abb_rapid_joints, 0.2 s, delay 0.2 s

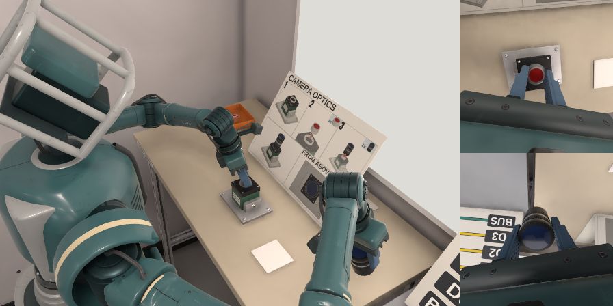R joints 96 64 -84 107 -100 88 -154, 499 -324 179, 33 -6 -94, -26 95 -15, 49. L joints 66 31 -66 113 -121 96 52, 465 77 96, 32 -11 -94, -33 -94 0, 27. Torso joints 382. Base. Camera 17 -680 854, 37 70 -60, 88 -48 -2
T_ROB_R: MoveAbsJ [95.5,64.3,-84.4,107.0,-100.3,87.8,-154.1], vmax, fine, tool0;
T_ROB_R: g_MoveTo 48.8;
T_ROB_L: MoveAbsJ [66.5,30.9,-65.7,112.5,-120.9,96.2,52.3], vmax, fine, tool0;
T_ROB_L: g_MoveTo 26.8;
Set_torso [381.9];
Set_base [0.0,0.0,0.0];

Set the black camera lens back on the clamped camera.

T_ROB_R: MoveAbsJ [95.5,64.3,-84.3,107.1,-100.3,87.8,-154.0], vmax, fine, tool0;
T_ROB_R: g_MoveTo 38.2;
T_ROB_L: g_MoveTo 43.8;
Set_base [-0.1,0.0,0.0];
